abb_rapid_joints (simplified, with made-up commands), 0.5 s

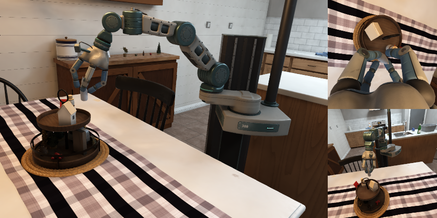R joints 97 -39 41 50 16 65 93, 307 -686 280, 11 -39 -92, -97 -23 -2, 16, tips 0 -16 157, 24 0 158, 0 19 154, -26 0 158. Torso joints 561. Camera 1236 -349 544, -94 -3 -34, -5 100 6
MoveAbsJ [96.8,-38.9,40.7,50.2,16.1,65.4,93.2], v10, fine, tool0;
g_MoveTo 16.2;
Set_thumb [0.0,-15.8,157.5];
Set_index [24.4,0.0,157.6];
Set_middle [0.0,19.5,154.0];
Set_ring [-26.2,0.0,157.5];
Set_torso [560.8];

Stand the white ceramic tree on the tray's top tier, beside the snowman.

MoveAbsJ [99.4,-40.9,47.4,48.6,13.1,60.4,96.1], v150, fine, tool0;
g_MoveTo 1.6;
Set_thumb [0.0,-10.0,154.8];
Set_index [24.3,0.0,157.8];
Set_middle [0.0,13.6,151.2];
Set_ring [-26.5,0.0,157.6];
